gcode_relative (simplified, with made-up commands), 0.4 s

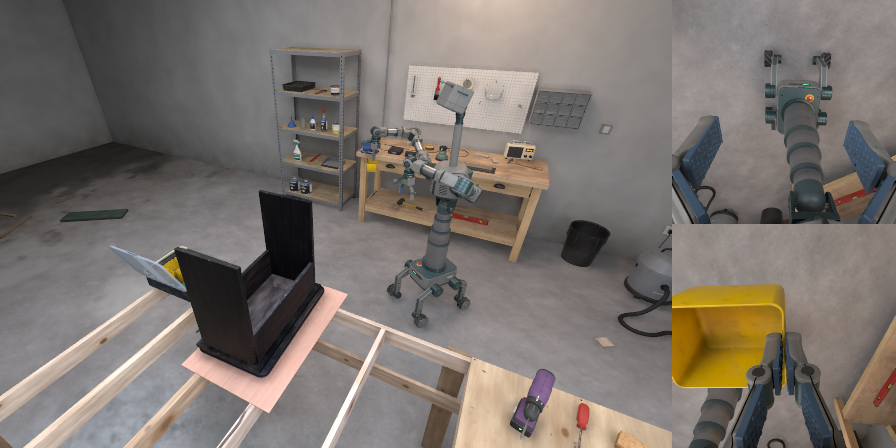R 253 -608 1125, 1 0 -100, -63 -78 0, 2. L 442 97 1152, 0 0 -100, 0 -100 0, 96. Base. Camera 1611 1566 2076, -36 -77 -52, -90 43 0

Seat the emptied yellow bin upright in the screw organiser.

T1 G91 G1 X-0.7 Y1.6 Z0.9 A0.0 B0.0 C0.0 S0.0
T2 G91 G1 X-0.7 Y1.7 Z0.1
M100 (base) 7.2 -6.6 1.3
